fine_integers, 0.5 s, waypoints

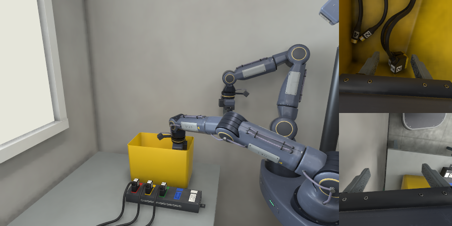R 290 -339 275, 0 0 -100, 0 100 0, 110. L 543 -250 94, 2 -23 -97, -6 -97 23, 66. Camera 528 878 673, 5 -96 -28, -100 -5 -1
29023,-33936,27462,18,-31392,-34,11000,54279,-24973,9369,29079,-885,361,6629

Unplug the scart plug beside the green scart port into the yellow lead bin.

28995,-33946,27475,17,-31406,-17,11000,55771,-23672,22906,28614,4453,726,6629
